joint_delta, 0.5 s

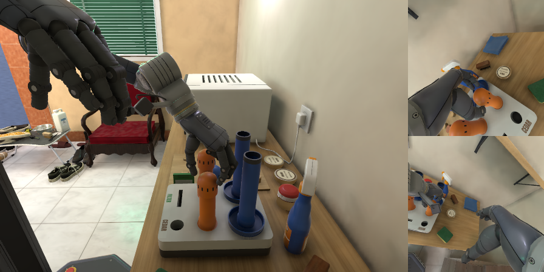R joints 85 104 -34 137 104 -110 81, 289 -270 413, 0 0 -100, 90 -44 0, 96, tips 15 -12 123, 21 106 124, 4 106 125, -13 107 122, -28 104 102. L joints -2 67 -75 84 39 -75 46, 472 -150 205, 0 0 -100, -82 57 0, 50, tips 15 -13 124, 24 -77 125, 5 -78 125, -10 -42 56, -22 -41 51. Torso joints 568. Base. Camera 384 -543 488, 18 89 -43, 98 -20 0

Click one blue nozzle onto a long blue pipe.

R499501499500500500501500t500500500r500500500 L609535538643569407480524t500510500i499486500m501487500r500502508l500502505 B500500500
